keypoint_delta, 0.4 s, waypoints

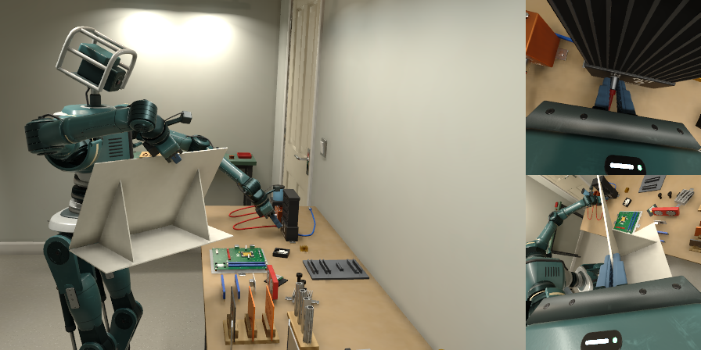R -223 273 1348, 24 61 76, 62 51 -60, 3. L 98 695 2082, 58 80 14, 15 6 -99, 13. Base. Camera 740, 1 23 97, 100 -5 0

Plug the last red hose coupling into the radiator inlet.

R502500501502501497497497503 L506501512507492493511498468 B500500500
